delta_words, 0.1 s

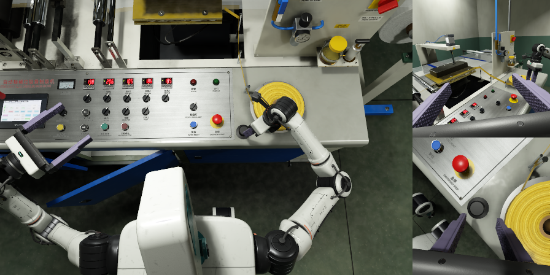R 172 1107 315, -21 98 6, 76 12 63, 63. L -385 828 251, 72 13 68, 69 -9 -72, 128. Camera 1984, -1 97 24, 100 1 0

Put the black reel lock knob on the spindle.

R left 15 down 6 away 3 tipnear 1 ccw 6 tipright 6 L right 0 tipaway 0
